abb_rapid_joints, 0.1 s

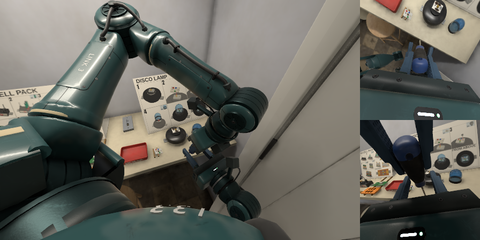R joints 6 9 -50 119 36 -28 -22, 345 154 140, 41 91 0, 91 -41 0, 50. L joints 120 23 -108 127 102 -94 -17, 333 130 188, 16 39 -91, 92 -40 0, 32. Torso joints 408. Base. Head 33 40. Camera 100 47 495, 64 42 -64, 55 -83 0
T_ROB_R: MoveAbsJ [6.0,8.7,-49.9,119.0,35.7,-27.8,-21.7], vmax, fine, tool0;
T_ROB_R: g_MoveTo 49.9;
T_ROB_L: MoveAbsJ [119.7,23.5,-108.3,126.7,102.2,-93.9,-17.0], vmax, fine, tool0;
T_ROB_L: g_MoveTo 32.5;
Set_torso [407.7];
Set_base [0.0,0.0,0.0];
Set_head [33.4,40.1];

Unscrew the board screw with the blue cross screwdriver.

T_ROB_L: MoveAbsJ [119.5,23.1,-108.3,126.6,102.0,-93.7,-16.6], vmax, fine, tool0;
T_ROB_L: g_MoveTo 0.0;
Set_base [0.1,0.0,0.0];
